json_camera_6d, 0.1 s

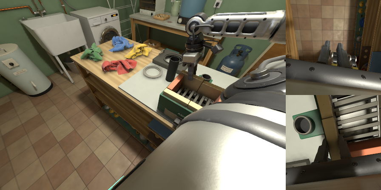R 234 -91 490, 22 76 62, -64 59 -49, 24. L -415 72 179, -16 46 87, 78 -48 40, 18. Base. Head -38 50. Camera 472, 0 -64 -77
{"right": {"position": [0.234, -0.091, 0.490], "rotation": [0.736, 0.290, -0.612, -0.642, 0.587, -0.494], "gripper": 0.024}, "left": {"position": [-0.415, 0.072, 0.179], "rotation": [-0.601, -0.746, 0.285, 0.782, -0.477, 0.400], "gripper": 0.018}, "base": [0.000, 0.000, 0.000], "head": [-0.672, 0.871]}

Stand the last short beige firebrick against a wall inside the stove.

{"right": {"position": [0.233, -0.085, 0.497], "rotation": [0.737, 0.290, -0.611, -0.642, 0.584, -0.497], "gripper": 0.000}, "left": {"position": [-0.416, 0.072, 0.179], "rotation": [-0.601, -0.746, 0.285, 0.782, -0.477, 0.400], "gripper": 0.018}, "base": [0.000, 0.000, 0.000], "head": [-0.671, 0.871]}
